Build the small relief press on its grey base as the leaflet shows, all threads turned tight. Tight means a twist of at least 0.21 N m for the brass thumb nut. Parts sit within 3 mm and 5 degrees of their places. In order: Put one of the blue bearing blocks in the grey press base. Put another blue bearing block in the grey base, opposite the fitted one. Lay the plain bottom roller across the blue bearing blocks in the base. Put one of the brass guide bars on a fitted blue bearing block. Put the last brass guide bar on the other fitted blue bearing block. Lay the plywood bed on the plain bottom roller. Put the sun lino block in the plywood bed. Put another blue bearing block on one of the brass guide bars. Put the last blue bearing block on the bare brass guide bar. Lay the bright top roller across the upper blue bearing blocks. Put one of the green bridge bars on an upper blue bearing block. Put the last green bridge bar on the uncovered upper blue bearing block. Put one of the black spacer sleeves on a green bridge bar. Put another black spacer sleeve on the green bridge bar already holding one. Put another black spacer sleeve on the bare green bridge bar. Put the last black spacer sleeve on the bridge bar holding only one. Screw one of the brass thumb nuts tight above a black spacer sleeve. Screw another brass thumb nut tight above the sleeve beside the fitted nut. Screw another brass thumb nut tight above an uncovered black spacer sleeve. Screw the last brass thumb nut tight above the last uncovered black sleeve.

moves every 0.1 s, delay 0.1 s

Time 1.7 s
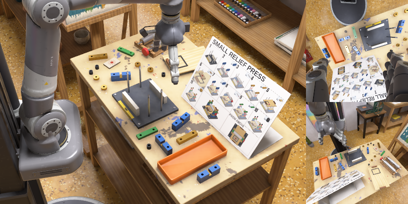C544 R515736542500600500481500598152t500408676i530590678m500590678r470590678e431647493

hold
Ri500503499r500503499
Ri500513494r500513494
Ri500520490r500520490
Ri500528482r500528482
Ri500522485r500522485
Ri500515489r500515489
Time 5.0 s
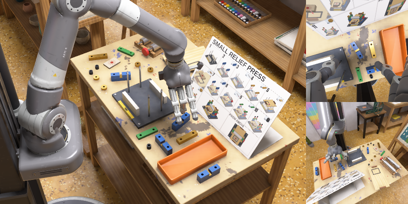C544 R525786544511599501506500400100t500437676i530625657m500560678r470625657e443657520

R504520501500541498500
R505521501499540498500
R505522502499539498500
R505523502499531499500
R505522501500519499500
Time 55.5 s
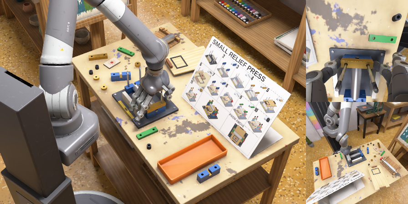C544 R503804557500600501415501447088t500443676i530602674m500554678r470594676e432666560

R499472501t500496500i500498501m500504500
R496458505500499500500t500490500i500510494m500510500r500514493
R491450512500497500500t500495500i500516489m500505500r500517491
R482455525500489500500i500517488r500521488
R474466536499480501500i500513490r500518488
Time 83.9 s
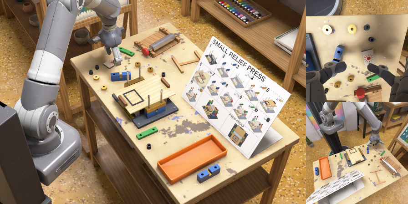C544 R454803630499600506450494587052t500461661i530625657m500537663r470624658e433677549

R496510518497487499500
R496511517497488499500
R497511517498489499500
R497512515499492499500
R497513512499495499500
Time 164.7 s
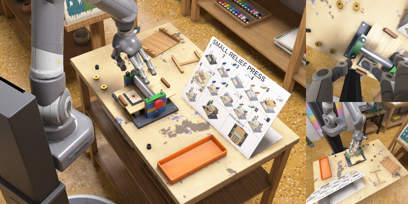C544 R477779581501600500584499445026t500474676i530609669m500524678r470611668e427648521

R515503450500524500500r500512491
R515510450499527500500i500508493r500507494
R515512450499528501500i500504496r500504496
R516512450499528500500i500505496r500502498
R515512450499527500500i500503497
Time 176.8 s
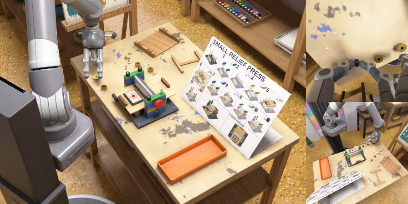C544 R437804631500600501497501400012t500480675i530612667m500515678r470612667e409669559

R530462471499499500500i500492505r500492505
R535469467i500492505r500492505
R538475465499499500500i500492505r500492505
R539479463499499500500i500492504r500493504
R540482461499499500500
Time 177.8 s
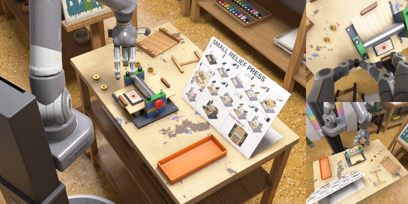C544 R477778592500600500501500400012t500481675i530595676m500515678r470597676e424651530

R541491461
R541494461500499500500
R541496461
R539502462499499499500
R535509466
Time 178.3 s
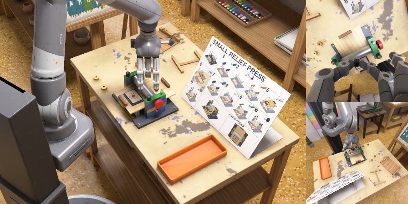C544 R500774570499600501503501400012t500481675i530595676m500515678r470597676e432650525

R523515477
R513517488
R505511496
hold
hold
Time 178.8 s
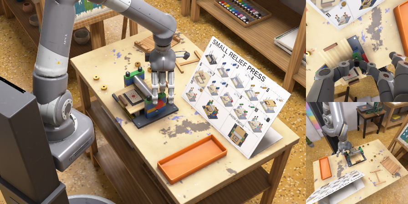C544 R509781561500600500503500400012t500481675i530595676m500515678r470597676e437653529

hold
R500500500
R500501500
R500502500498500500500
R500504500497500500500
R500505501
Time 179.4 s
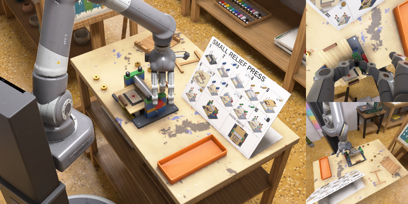C544 R509781561500600498503498400012t500481675i530595676m500515678r470597676e437653531

R499506500
R499506499
R500505500
R500505501
R500505500
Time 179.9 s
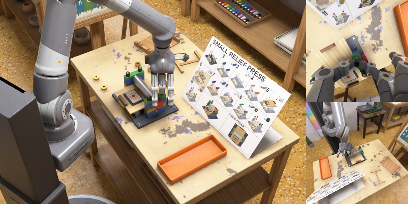C544 R509785561500600497503497400012t500481675i530595676m500515678r470597676e438654533

R500505500
R500505500
R500506500
R500507500
R501506500
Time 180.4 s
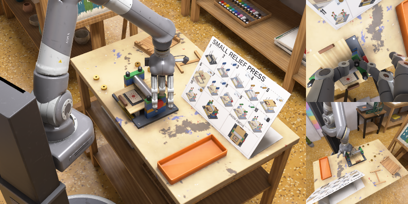C544 R509788561500600497503497400012t500481675i530595676m500516678r470597676e439655534

R500504500
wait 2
Rt500504499m500493498
R500502500t500501500m500499500
R500501500t500499500m500501500
R500499500t500497500m500502500
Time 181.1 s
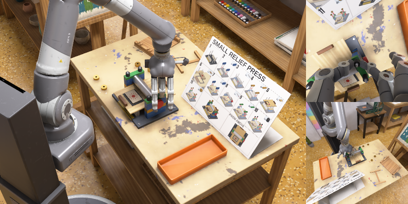C544 R509789561500600497503497400013t500480675i530595676m500516678r470597676e439656535

R500489500t500496500m500503500
R499477503500499500500t500494500i500507497m500507500r500506497
R497472517500492500500i500517491r500516491
R495475531500484500500t500497500i500517490r500516490
R494488538500474500500t500494500i500515490m500506500r500514491
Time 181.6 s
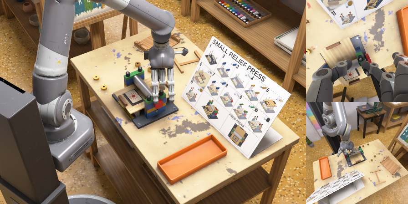C544 R508778568501600498516497401027t500474676i530608670m500524678r470610669e435653531

R493500540500465500500i500512491m500505500r500510492
R493508538500462501500i500512491r500511491
R494512537501461501500i500509493r500505495
R494514536501461500500r500509492
R494515536501461500500i500502498
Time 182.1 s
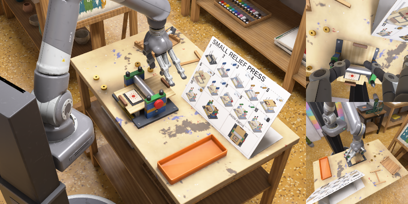C544 R504782590502600498578498437036t500469676i530624658m500529678r470618663e439658539

R494515536501462501500r500508493
R494516535501461501500
R494517534501461501500i500503497r500503498
R494517534501462500500
R494518535501462500500r500499500
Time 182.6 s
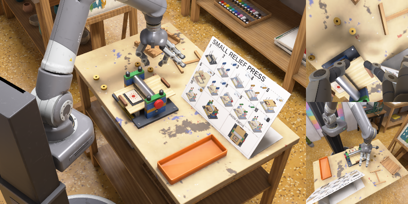C544 R501790608501600499600499501036t500469676i530622660m500529678r470625657e445664547

R494519534501462501500
R495521533501464501500
R496522531501469500500
R496521523501480500500
R497518514501491500500
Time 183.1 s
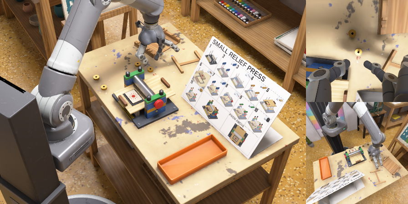C544 R498803627499600500576501565036t500469676i530622660m500529678r470624657e454678558

R499510506501497500500r500500501
R500503502
hold
Rr500499501
hold
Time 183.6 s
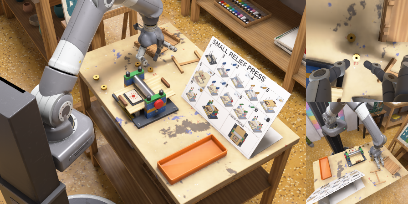C544 R497806629499600500575500567036t500469676i530622660m500529678r470625657e455680560

R500504499500497500500
R500509499500493500500
R500517500500492500500
R500522500500493499500
R500520500500496499500
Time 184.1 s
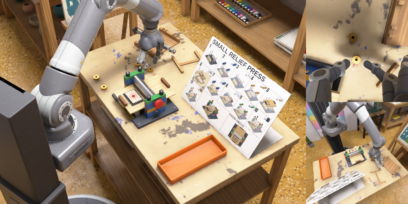C544 R498813629500600500567500574036t500469676i530622660m500529678r470624657e457683561

R499514500t500504500i500503497m500495500
R500508500t500511500m500489500
Rt500502500i500502498m500495499
R500500500t500502500i500503497m500497499
Rt500501500m500497499
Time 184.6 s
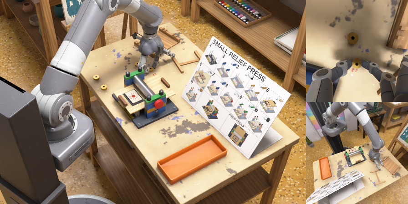C544 R497817629500600500566500575026t500474676i530621660m500523678r470624657e458685563

Rt500506499i500502499m500491498r500498502
Rt500509497i500497502m500486495r500494505
R500498500t500510497i500493505m500485495r500490508
R500488499i500492506
R501475497500499500500i500492506r500492506
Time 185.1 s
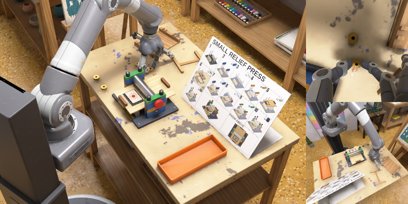C544 R497815628500600500566500575021t500476675i530615664m500520677r470616664e457684562

R502463489500493500500i500492505r500492505
R503458480500485500500i500492505r500492505
R505462473500474501500i500492505r500492505
R505469469499464501500i500492505r500492505
R506474466499461500500i500492505r500492505
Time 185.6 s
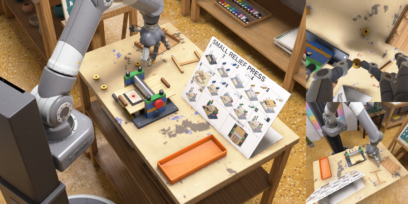C544 R499796619500600501540499592021t500476675i530605671m500520677r470606671e456672551

R506477465499460500500
R506479463499460500500
R507481462499460500500
R507483461499461501500
R506484461499461501500
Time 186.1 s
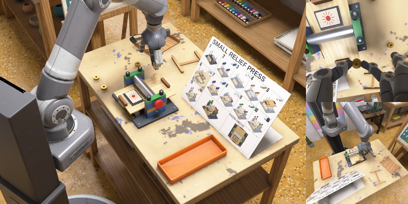C544 R502784599501600501464499593021t500476675i530598675m500520677r470599675e456661532

R506485461499460500500
R507486460499460500500
R507487460499462500500
R507490461499463500500
R507496461499465500500
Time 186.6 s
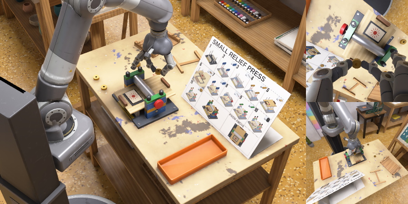C544 R506776574501600501406500535021t500476675i530598675m500520677r470599675e451652512

R507502461499468501500
R505510471499479501500
R503516484500490500500
R500513494
hold
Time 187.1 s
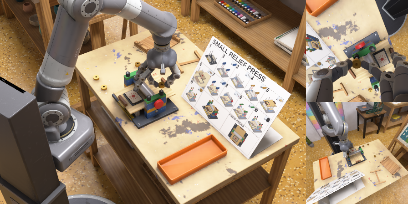C544 R508781561500600500400500501021t500476675i530598675m500520677r470599675e451651507

hold
hold
R501504500
R501507500501500501500
R500508500
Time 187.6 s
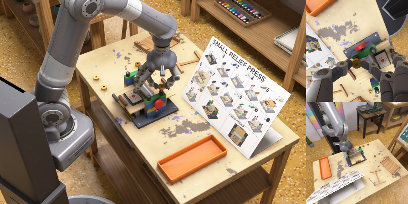C544 R509782561500600500400500502021t500476675i530598675m500520677r470599675e452651508

R500506500
R500503500500505500500
R500501500500513500500
R500501500500529500500
R500501500500543500500
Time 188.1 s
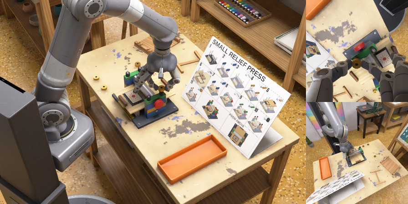C544 R509784561499600501403499525021t500476675i530598675m500520678r470599675e453652509

R499501501500548500500
R500501501500549500500
R500501501500549500500
R500501501500548500500
R500501501500548500500
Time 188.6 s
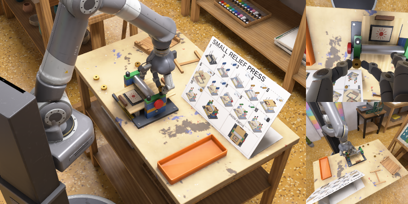C544 R509784562501600501455499589021t500476675i530598675m500520677r470599675e450652512

R500501501500549500500
R501501501500549500500
R501501501500548500500
R501501501500548500500
R501501500500550500500
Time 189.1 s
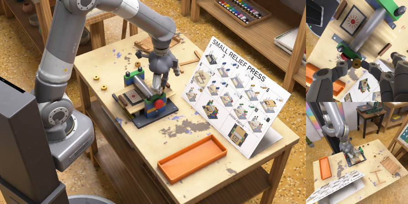C544 R509784562501600500555499584021t500476675i530598675m500520677r470599675e447652516

R501501500500551500500
R501501500500550500500
R501501500500550500500
R501501500500551500500
R501501500500551500500
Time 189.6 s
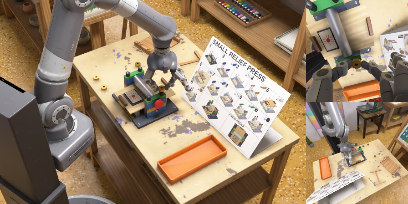C544 R509784561501600499599500510021t500476675i530598675m500520677r470599675e446652519

R501501500500551500500
R501501500500551500500
R500501499500551500500e498501504
R500500499500551500500
R500500500500551500500
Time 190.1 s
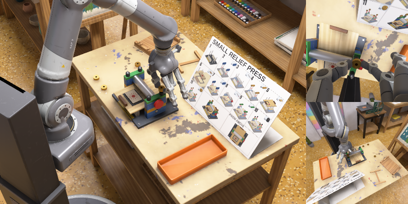C544 R509784561499600499554500416021t500476675i530598675m500520677r470599675e444652523

R500501500500552500500
R500501500500553500500
R500500500500553500500
R499500500499553500500
R499501500499554500500
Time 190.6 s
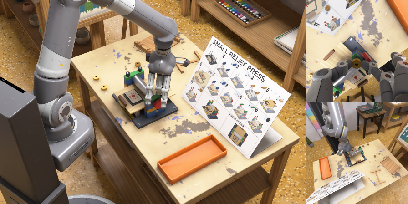C544 R509784561498600500456499410021t500476675i530598675m500520678r470599675e441653527

R500501500500553500500t500505499m500493498
R499500500500553500500t500500501m500500501
R500501500500541500500t500498500m500501500
R500501500500518500500t500497500m500503500
R500500500500504500500t500496499m500504499
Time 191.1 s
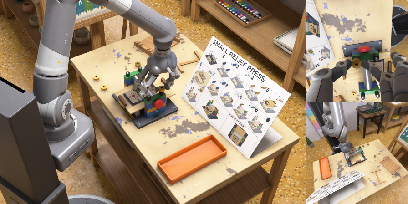C544 R509784561499600501405499469025t500474676i530598675m500522678r470599675e437654532

Rt500495500i500507496m500506500r500507496
R500500500t500497500i500515491r500515491
Rt500498500i500516490m500504500r500515490
R500501500499498500500i500514490r500513491
R499501500499497499500i500511491r500509493
